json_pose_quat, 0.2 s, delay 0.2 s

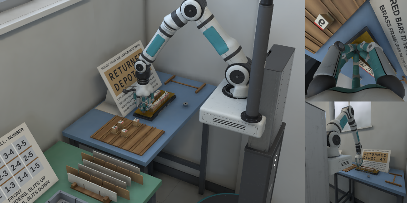R 536 52 61, -1 0 -100, -10 -99 0, 18, tips 0 -16 146, 16 -5 147, 10 15 147, -10 13 147, -15 -3 145. Base. Camera -392 1678 1220, 41 -76 -51, -88 -47 -1
{"arm": {"position": [0.536, 0.052, 0.061], "rotation": [0.002, 0.999, -0.050, -0.003], "gripper": 0.018, "thumb": [0.000, -0.016, 0.146], "index": [0.016, -0.005, 0.147], "middle": [0.010, 0.015, 0.147], "ring": [-0.010, 0.013, 0.147], "little": [-0.015, -0.003, 0.145]}, "base": [0.000, 0.000, 0.000]}

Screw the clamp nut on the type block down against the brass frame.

{"arm": {"position": [0.537, 0.052, 0.058], "rotation": [0.001, 0.892, -0.453, 0.002], "gripper": 0.017, "index": [0.017, -0.005, 0.147], "middle": [0.010, 0.013, 0.147], "ring": [-0.009, 0.013, 0.147], "little": [-0.019, -0.011, 0.149]}}
